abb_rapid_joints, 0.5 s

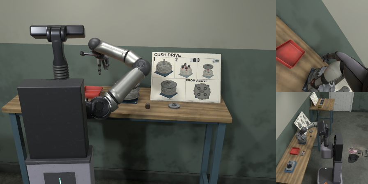R joints 145 51 75 114 -85 -97 74, 432 -148 1013, 0 -4 -100, 95 -32 1, 78, tips 13 -6 105, 20 85 105, 6 85 105, -8 34 55. Torso joints 576. Base. Camera -1062 -283 1515, 92 -4 -39, -4 -100 1
MoveAbsJ [144.9,51.1,74.9,113.5,-85.5,-96.9,74.1], vmax, fine, tool0;
g_MoveTo 78.3;
Set_thumb [12.8,-6.1,104.6];
Set_index [20.3,85.0,105.4];
Set_middle [5.6,84.6,105.4];
Set_ring [-8.5,33.6,55.5];
Set_torso [575.9];
Set_base [0.0,0.0,0.0];

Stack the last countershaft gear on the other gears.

MoveAbsJ [151.3,75.1,71.1,118.7,-93.1,-104.0,59.9], vmax, fine, tool0;
g_MoveTo 78.6;
Set_thumb [12.8,-7.0,104.6];
Set_index [20.2,85.0,105.4];
Set_middle [5.5,85.4,105.3];
Set_ring [-8.5,33.3,54.7];
Set_base [0.1,0.2,0.0];
